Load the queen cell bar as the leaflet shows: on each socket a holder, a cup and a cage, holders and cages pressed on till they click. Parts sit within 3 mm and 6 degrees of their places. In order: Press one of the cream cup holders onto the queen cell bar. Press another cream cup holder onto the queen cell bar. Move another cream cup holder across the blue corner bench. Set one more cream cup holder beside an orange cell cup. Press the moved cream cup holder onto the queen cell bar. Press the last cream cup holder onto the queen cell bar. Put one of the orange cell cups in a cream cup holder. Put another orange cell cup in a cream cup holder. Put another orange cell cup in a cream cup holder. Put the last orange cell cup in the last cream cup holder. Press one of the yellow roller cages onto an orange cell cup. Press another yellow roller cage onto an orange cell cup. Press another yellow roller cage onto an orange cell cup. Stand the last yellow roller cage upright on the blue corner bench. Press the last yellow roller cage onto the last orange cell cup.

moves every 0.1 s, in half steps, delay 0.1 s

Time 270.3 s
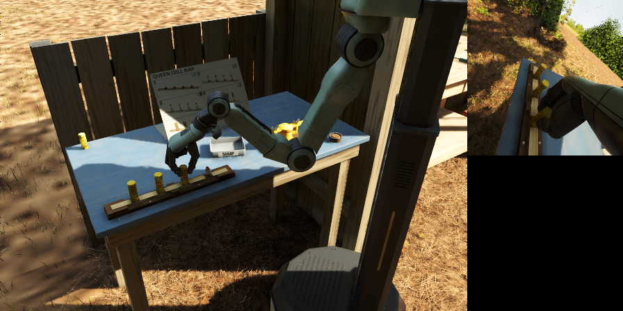C532 R453680514497600498401497489014t519538648i531570650m507573649r486552568e553675527

R501500499t500499500i500499500m500499500
Ri500501500m500501500
R503502500
Rt500501500i500501500m500501500
Rt500499500i500501500m500501500
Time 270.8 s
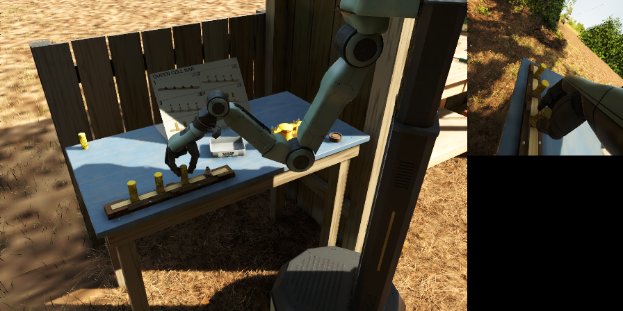C532 R454680514498600498401498489019t519535648i532572650m507575650r486552568e553675527

Rt500495500i500505500m500504500r500500501
Rt501491500i500512499m500509500r500498505
R500500500t501493500i499513499m501511500r500499506
Rt500497500i499507500m501506500r500499506
Rm501501500r500499506
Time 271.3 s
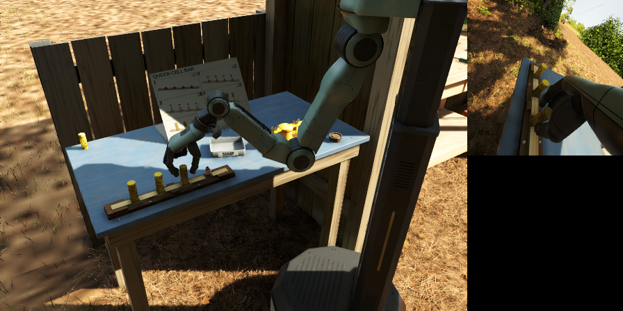C532 R454680514498600498401498489038t519528648i531584649m508585650r487551573e553675527

R500488500t500501500m500498500r500498505
R500466500i500499500r500498504
R500446500
R500436500
R500446500r500500501
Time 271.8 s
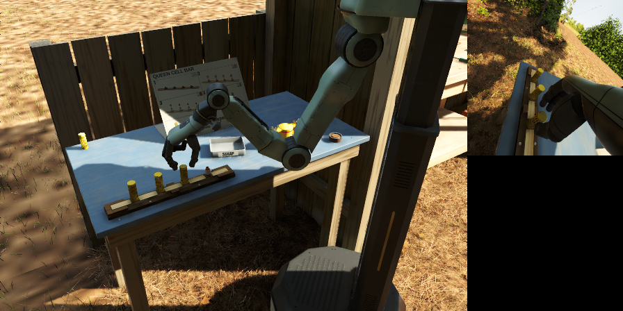C532 R454671514498600498401497489036t519528648i531584650m508584650r487548579e549673526

R499474501
hold
hold
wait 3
R500502500
hold
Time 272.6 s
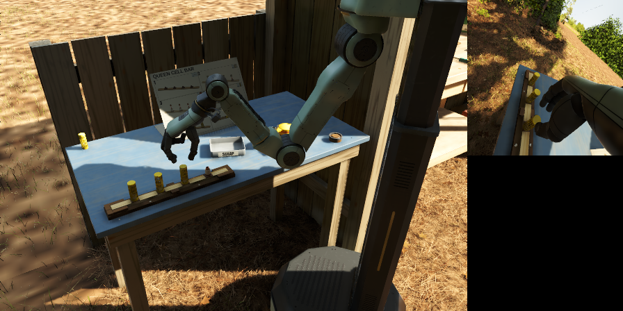C532 R454666514498600498401498489036t519528648i531584650m508584650r487548580e544671526

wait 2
Rt503501500i500504501m500501500
Rt522511500i503526501m500515504r500499506
Rt550532489i507553492m501543505r499506534
Rt560555471i511577469m500579488r493550562
Rt542563459i509560467m499580471r485612540
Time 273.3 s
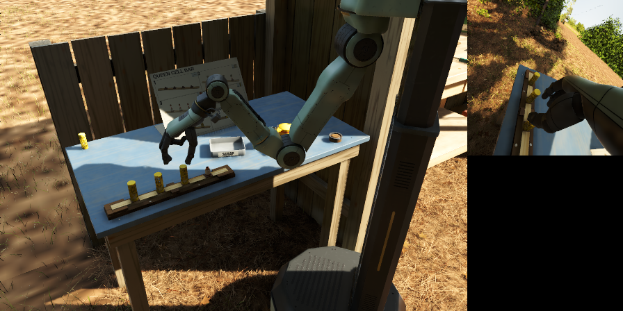C532 R454667514498600498401498489052t556546645i536622648m509613656r488548601e544671526

Rt517547464i506537470r483617501
Rt501526479i502514484m499526476r494577473
Rt497510493m500512486r499528476
Rm500507491r501510488
Rt498501500
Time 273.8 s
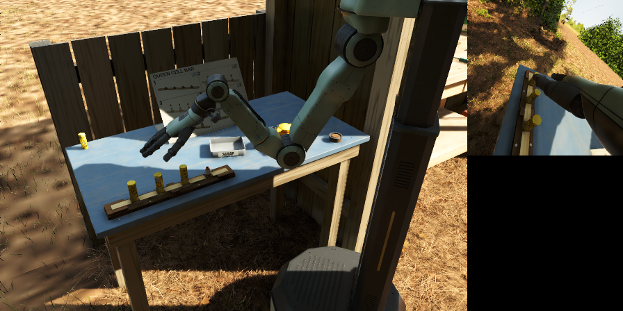C532 R454666514498600498401498489057t586604604i543673614m508686619r471673616e544671526

R494490503497502500500i500499501m500493508r501493508
R481472510494504500500t500500499i500497503m500492510r501492510
R464454521490510498500m500492510r501492509
R443444533480518497500m500494507r501495505
R430442543475522497500i500501498
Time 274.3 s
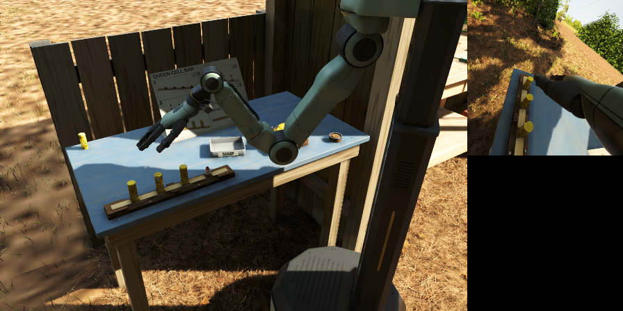C532 R448659517499600492400498495049t584605603i543667621m508679627r472668622e538668528

R427444545472524497500i500501498
R427448545472524500500
R427450545472524502500i500502498
R427450545470524504500i500502498
R426450544472524505500
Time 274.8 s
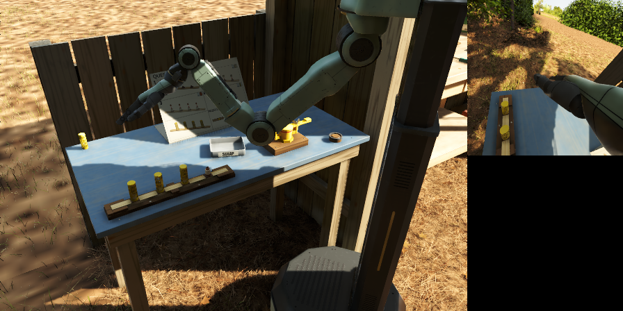C532 R425643529495593463402503520047t584605603i542666622m508676630r473666624e518651540

R426452544473526507500i500500499
R427452545472526508500
R429452544472524508500
R427454543473524509500
R426454544473526512500i500502497
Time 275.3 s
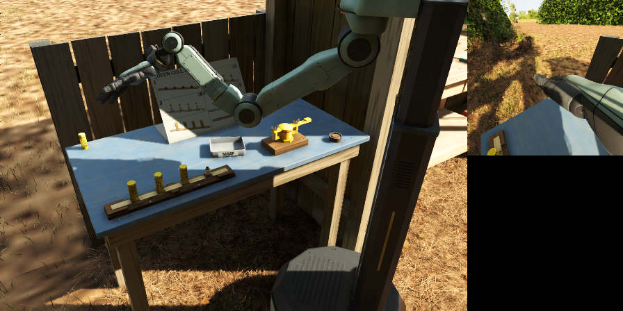C532 R406630540482581445408506538046t584605603i542663626m508676630r473666624e511641547

R427454543474526514500
R430454543474526514500
R429454541476526515500i501503497
R429454541477526517500
R429454541476526518500
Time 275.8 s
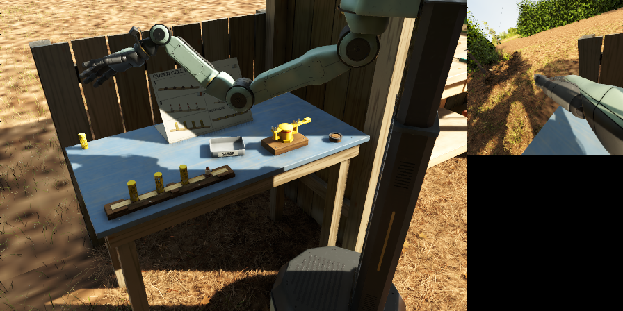C532 R385616551460563433418508556045t584605603i542662626m508676630r473666624e505629554

R429456538476526518500t499501500i501506493m500500499r500497503
R429456538478528518500t497502499i500504496m500498502r500495504
R429454538480528519500t495504499i500501498m500494505r501493506
R427454537480526522500t494504498m500493506r501493506
R430458534481526521500t503498501i500498501m500502498r499505496
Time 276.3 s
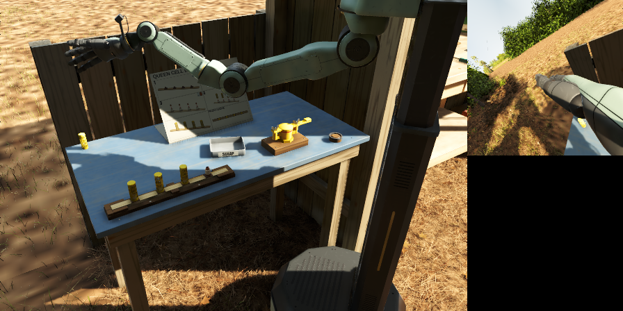C532 R365602563436539434431510572042t581607603i542665623m508672634r473660630e500617557

R442466529484524518500r499507494
R449470525487520518500
R452472522487520518500
R457476519487522518500
R466484514490520515500
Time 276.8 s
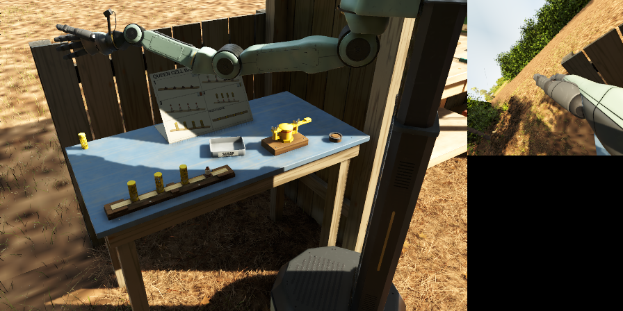C532 R349592571420518443444511582046t585605604i542664624m508676630r472665625e494600556

R479490507494514511500
R489494503497508508500
hold
hold
hold
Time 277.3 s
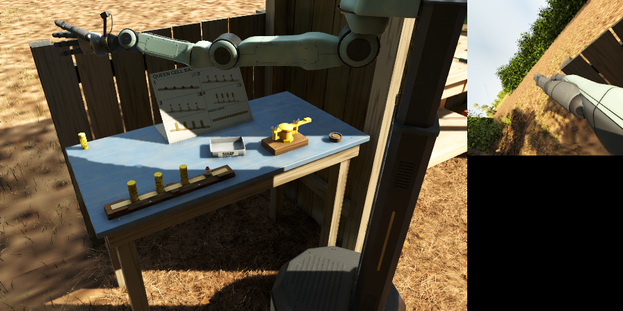C532 R345589573414509449450510586046t585605604i542664624m508676630r472665625e492591554

R499502499
R499508499e500502500
R500514500e500514500
R500524500e500526500
R500530500e500532500
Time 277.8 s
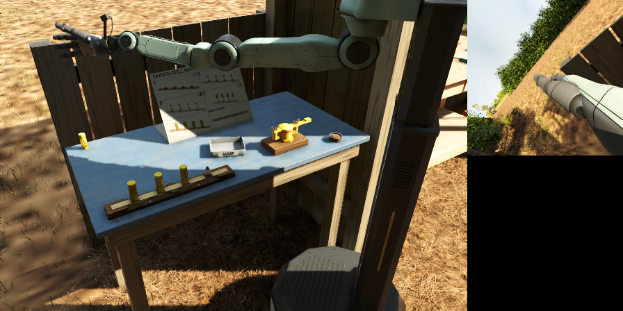C532 R344592573414509450450510586046t585605604i542664624m508676630r472665625e492592554

R500540500e500538500
R500542500e500542500
R500550500e500546500
R501552501e500548500
R501544501e500540500
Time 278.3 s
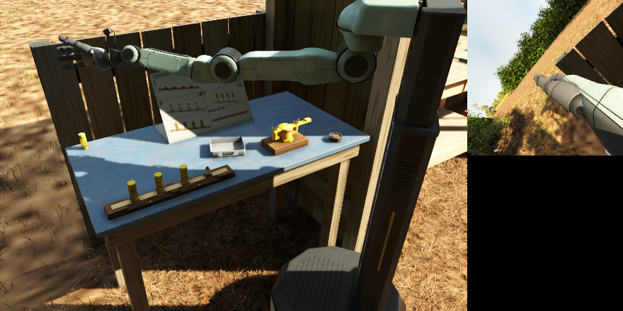C532 R344604573414509450450510586046t585605604i542664624m508676630r472665625e492603554

R500530500e500530500
R500532500e500532500
R500538500e500538500
R500540500e500542500
R500538500e500538500
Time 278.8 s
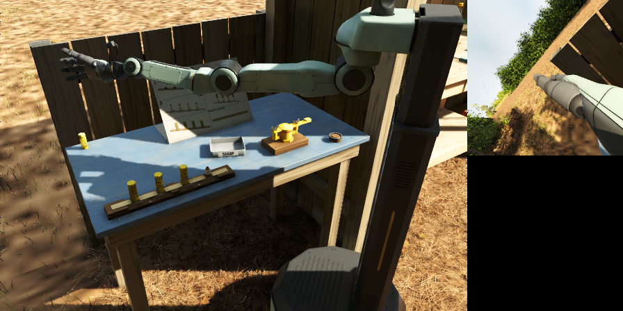C532 R344615573414509450450510586046t585605604i542664624m508676630r472665625e492613554

R500536500e500536500
R500540500e500540500
R500544500e500544500
R500542500e500544500
R500538500e500540500
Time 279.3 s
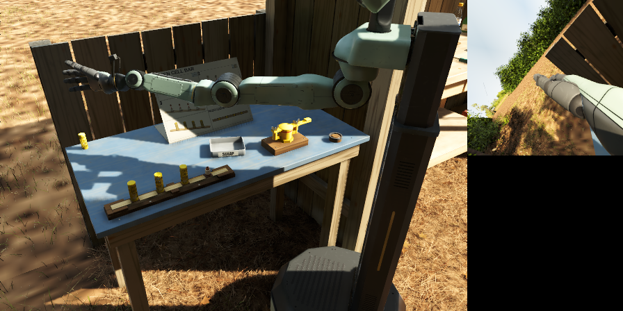C532 R344626573414509450450510586046t585605604i542664624m508676630r472665625e492625554

R500538500e500540500
R500542500e500544500
R500544500e500544500
R500544500e500544500
R500542500e500544500
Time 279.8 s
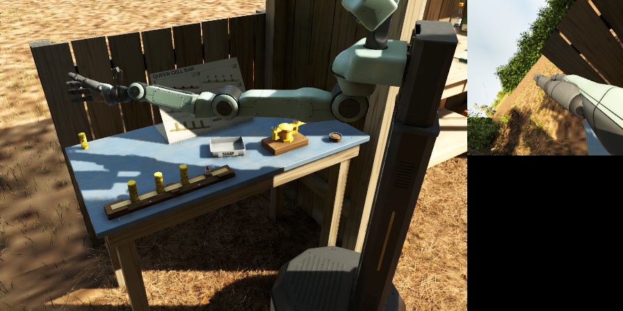C532 R344638573414509450450510586046t585605604i542664624m508676630r472665625e492636554

R500542500e500544500
R500544500e500544500
R500544500e500544500
R500546500e500544500
R500542500e500544500
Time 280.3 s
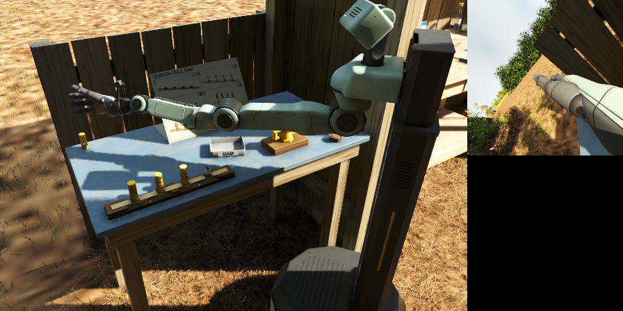C532 R344652573414509450450510586046t585605604i542664624m508676630r472665625e492651554

R500544500e500546500
R500544500e500546500
R500542500e500544500
R500536500e500542500
R500528500e500536500
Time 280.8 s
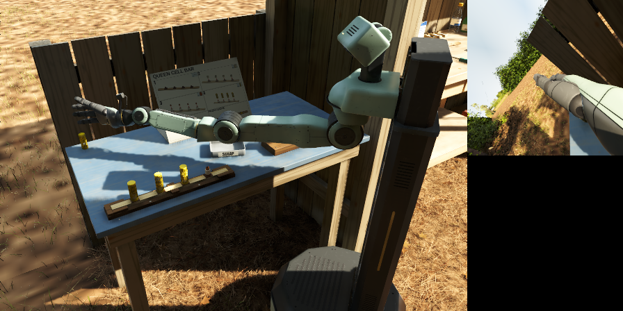C532 R344662573414509450450510586046t585605604i542664624m508676630r472665625e492661554

R500518500
R501512501
hold
hold
hold
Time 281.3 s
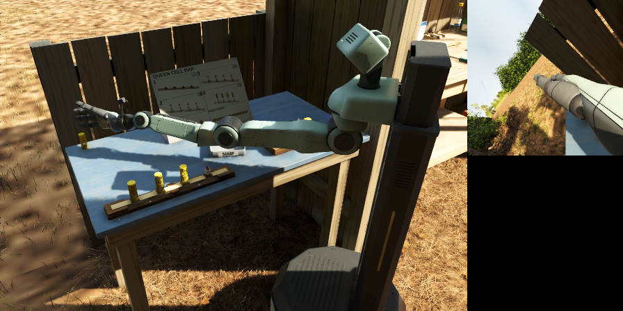C532 R344666573414509450450510586046t585605604i542664624m508676630r472665625e492667554

Ri500499501r500499501
R499506499499502499500i499495505m500495504r501494505
R499514499497504497500i498490508m500490508r501490509
R500522500496502496500i497483512m500483512r502482513
R501530501494500497500i497478513m500477514r503477513
R503530503493500498500i499489507m500487508r501490506
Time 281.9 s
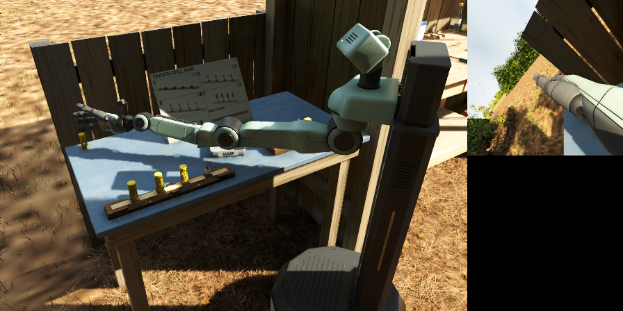C532 R344669573414510451452513587036t585605604i540654632m507666638r474655634e492667554

R503534503493500498500i499490505m500487507r501490504
R503532503493500498500t499501500i500498501m500496502r500497501
R504530501494500497500t497503499i499495502m500494503r501493503
R504524501494500497500t499500500i500498500m500498501r500498501
R501516501496500499500t501499500
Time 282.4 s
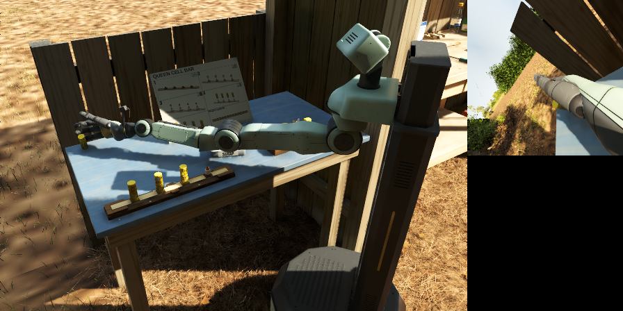C532 R345678574414508450452520586017t583606603i538637641m507647649r476637643e493672554

R501510501
R501508501499500499500t501499500
hold
hold
hold
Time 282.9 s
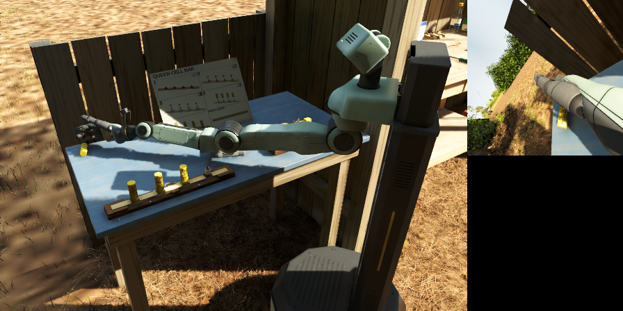C532 R345681574414507450452522585017t584605603i538636641m507646650r476637643e493671554

R500496503500502503500
R498492507
R500486508501504507500
R501476507504504510500
R499484499513500507500
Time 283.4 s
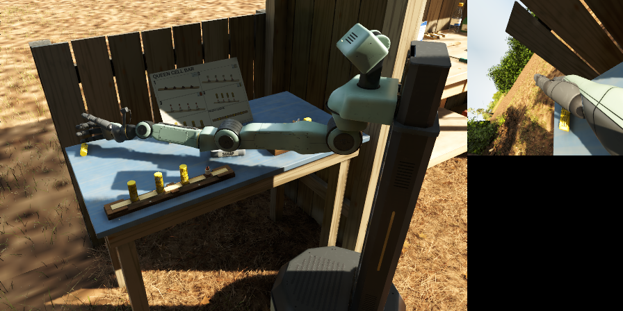C532 R345678576413505452453520586017t584605603i539636641m507646650r476637643e493671554

R497488494521498505500
R499498490527496499500
R500508489531494495500
R500512489534492492500
R500516489534492492500
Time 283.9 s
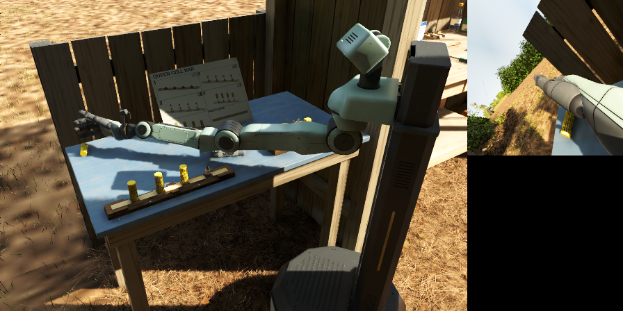C532 R345677574414514451451501587017t584605603i539636641m507646650r476637643e493671554

R502516490534494492500
R502520490536494491500
R503520492536492491500
R503516494536492491500
R503518497536494491500
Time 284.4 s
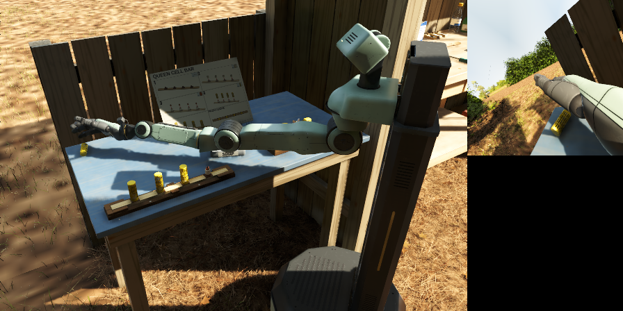C532 R345683571419537454444477580017t584605603i539636641m507646650r476637643e493671554

R504518499534494492500
R504522499534494492500
R504520501534494492500
R504518501536494491500
R504520504536494491500
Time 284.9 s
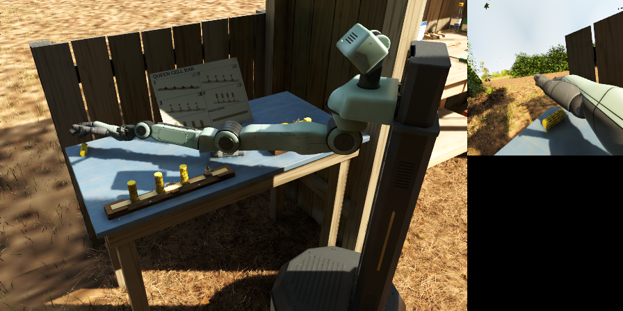C532 R347689571426558466437457565017t584605603i539636641m507646650r476637643e493671553

R504520504534494492500
R506520506534494492500
R506518506536494491500
R506518506536494491500
R506518509534492492500
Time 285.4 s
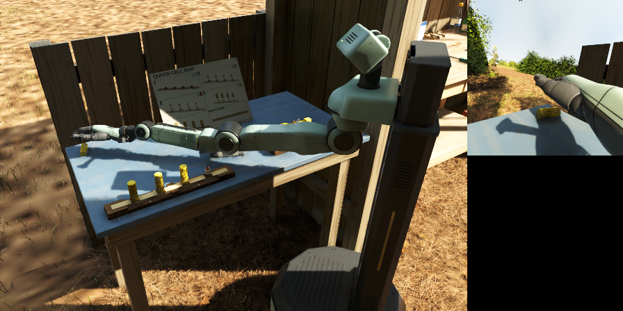C532 R348696574433572485429444543017t584605603i539636641m507646650r476637643e493672553

R506520509534492492500
R507518510536494491500
R506516509533494491500
R504512507524494493500
R503506506517496495500
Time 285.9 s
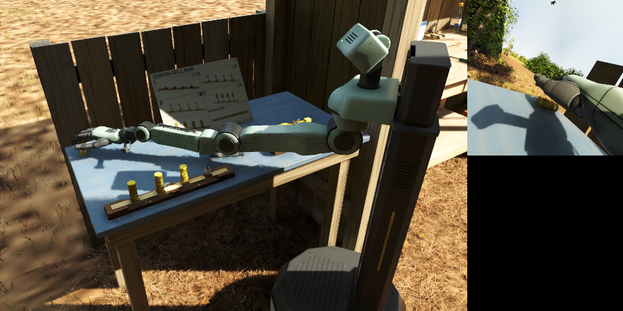C532 R350701577440580506422440519017t584605603i539636641m507646650r476637643e493672553

R501504504509498497500
hold
hold
R504506501500498497500
R508512503500498494500
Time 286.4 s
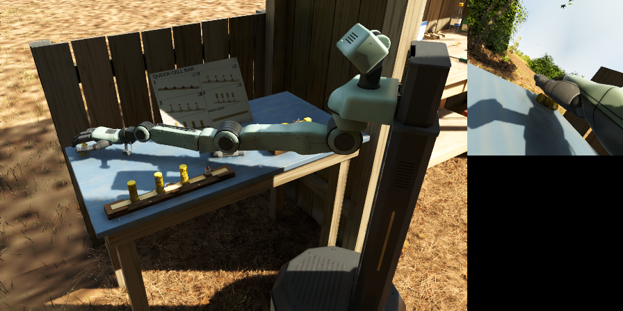C532 R350702578441580511421440512017t584605603i539636641m507646650r476637643e492671553

R508514503499500493500
R507514502499500493500
R506510500499500496500
R504508499499500496500
hold
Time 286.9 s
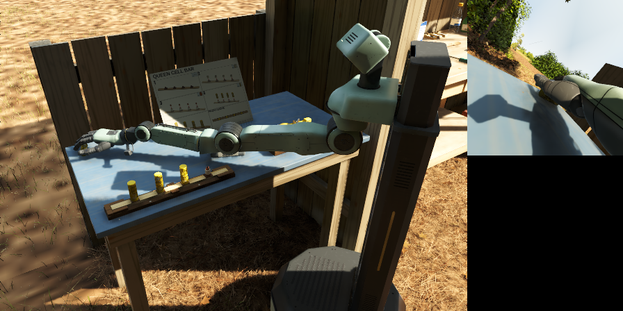C532 R353705578446583510418445512017t584605603i539636641m507646650r476637643e493673553

R501500499
hold
hold
hold
hold
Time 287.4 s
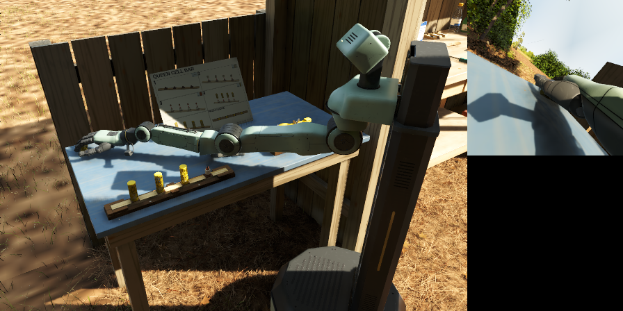C532 R353706578447584510417446512017t584605603i539636641m507646650r476637643e493673553

hold
R501496504504498496500i499497502m500496501r501496501
R504494507510498493500t500501500m500499500r501498501
R507492507509498494500t498502500i499494503m500495502r501494502
R508496506504496493500t495504499i499492503m500490504r501490503
R508494506503498489500t497502499i499491503m500488504r501489503
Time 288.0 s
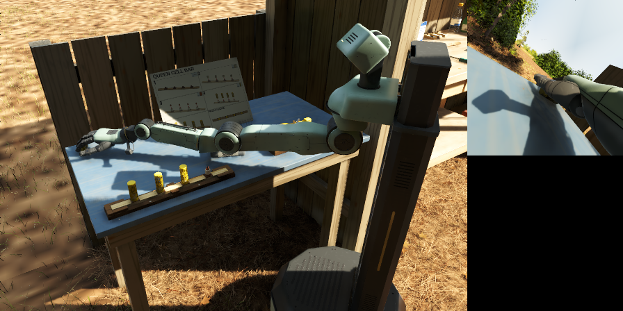C532 R354705579450586513415449508012t584606603i538632643m507642651r477632645e493672553

R514492506504500485500t497502499i499492502r501490503
R517490503504500485500t504497501i500502499m500502499r500503499
R517490503503498486500t504497501
R513492504503498489500
R510492504503500492500
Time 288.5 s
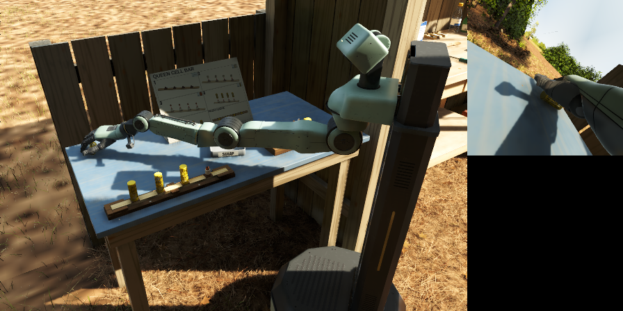C532 R359703581462591516408461505008t584605604i537629644m507637653r477628646e492666554

R507496502
hold
hold
hold
hold
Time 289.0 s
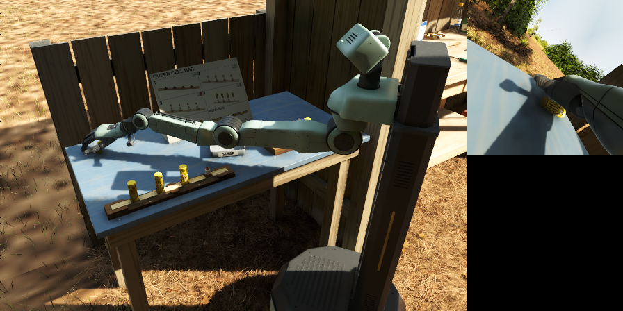C532 R360703581464592517407462505009t584605604i537629644m507637653r477628645e492666554

hold
hold
hold
hold
hold
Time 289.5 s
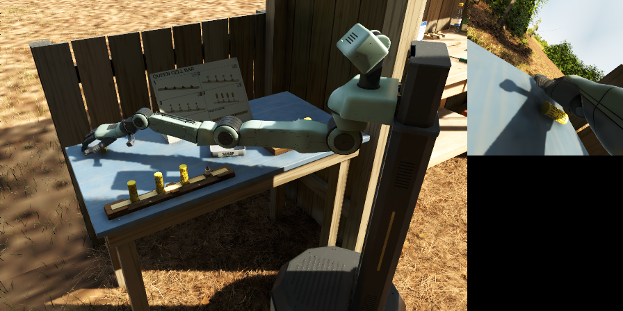C532 R360703581464592517407462505009t584605604i537629644m507637653r477628645e492666554

hold
hold
hold
hold
R508494503506498492500
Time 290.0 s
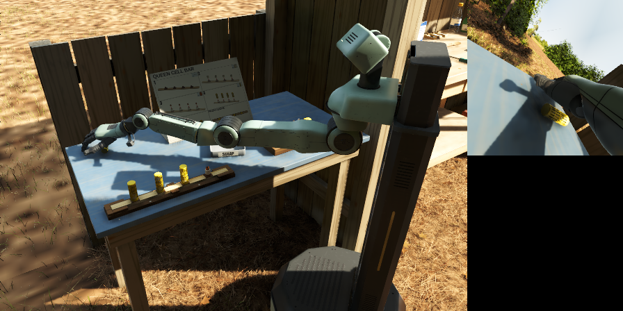C532 R360703581464592517407462505009t584605604i537629644m507637653r477628645e492666554

R520488506513498485500
R528482506512498480500
R531486506509498478500
R532482508506500477500
R535486505503500480500
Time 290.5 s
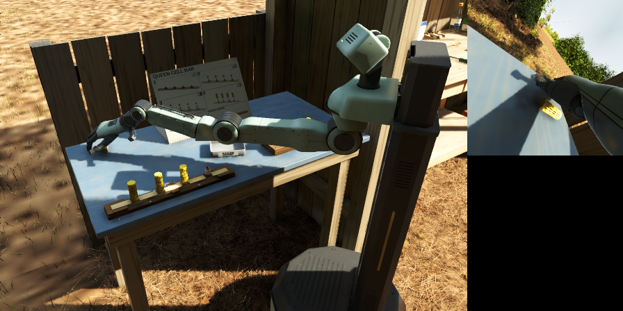C532 R367700583478595524403478500009t584605604i537629644m507637653r477628645e492662554

R531488506503500483500
R525494506503500486500
R521492505503500489500
R520496503503500492500
R517494503503500492500
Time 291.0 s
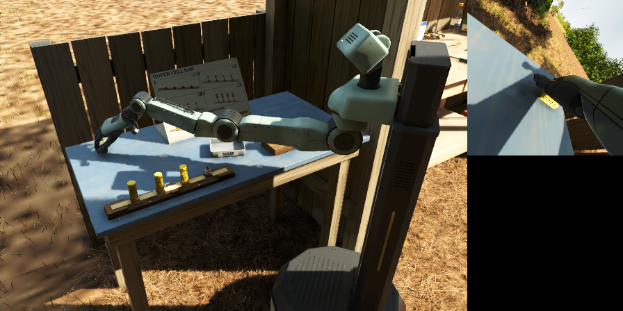C532 R374697585491596527400491500009t584605604i537629644m507637653r477628645e492659554

R520496503502500490500
R520492503502500490500
R520494506502500490500
R520492506503500492500
R520494506503500492500
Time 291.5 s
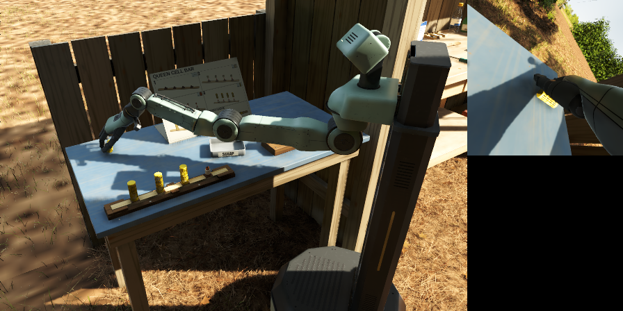C532 R380695586499596529400499499009t584605604i537629644m507637653r477628645e492659554

R518496505502500490500
R518494505502500490500
R521494505503500492500
R518496505503500492500
R518496505502500493500
